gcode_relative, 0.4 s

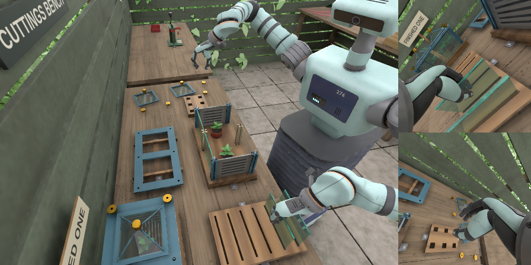R 476 -381 292, 0 0 -100, 71 -70 0, 29, tips 13 19 104, 20 60 105, 6 60 105. L 534 234 82, 1 0 -100, -96 27 -1, 0, tips 13 -33 104, 20 -46 105, 6 -46 105. Base. Camera 860 359 690, -32 -65 -69, -89 45 -1

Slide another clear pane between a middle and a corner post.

T2 G91 G1 X0.0 Y0.0 Z11.3 A0.0 B0.0 C0.0 S0.0
T2 M100 (middle) -0.7 1.6 0.1
